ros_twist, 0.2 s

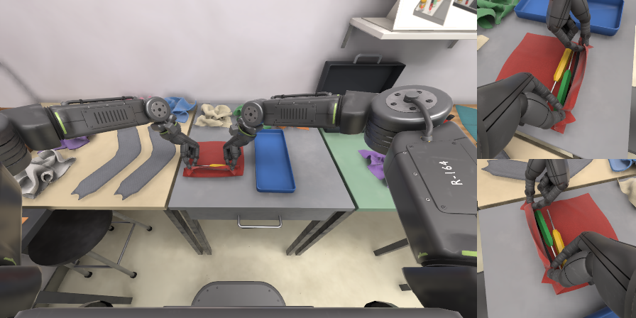R 483 25 825, -58 1 -81, 62 65 -44, 0, tips 13 35 104, 14 47 105, 6 38 53, -8 36 47, -19 35 43. L 488 162 826, -59 1 -81, -60 67 44, 0, tips 12 -35 103, 14 -46 104, 6 -38 53, -8 -36 47, -18 -35 43. Base. Head 0 49. Camera 133 1 1269, 66 0 -75, 0 -100 0

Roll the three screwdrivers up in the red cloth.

right_twist: {linear: {x: 0.029, y: 0.000, z: -0.004}, angular: {x: 0.02, y: 0.43, z: 0.03}}
right_gripper: {position: 0.000}
right_thumb: {thumb_x: 0.000, thumb_y: 0.000, thumb_z: 0.000}
right_index: {index_x: 0.000, index_y: 0.000, index_z: 0.000}
right_middle: {middle_x: 0.000, middle_y: 0.000, middle_z: 0.000}
right_ring: {ring_x: 0.000, ring_y: 0.000, ring_z: 0.000}
right_little: {little_x: 0.000, little_y: 0.000, little_z: 0.000}
left_twist: {linear: {x: 0.030, y: -0.001, z: -0.003}, angular: {x: -0.01, y: 0.41, z: -0.04}}
left_gripper: {position: 0.000}
left_thumb: {thumb_x: 0.000, thumb_y: 0.000, thumb_z: 0.000}
left_index: {index_x: 0.000, index_y: 0.000, index_z: 0.000}
left_middle: {middle_x: 0.000, middle_y: 0.000, middle_z: 0.000}
left_ring: {ring_x: 0.000, ring_y: 0.000, ring_z: 0.000}
left_little: {little_x: 0.000, little_y: 0.000, little_z: 0.000}
cmd_vel: {linear: {x: 0.000, y: 0.000}, angular: {z: 0.00}}
head: {pan: 0.00, tilt: 0.00}
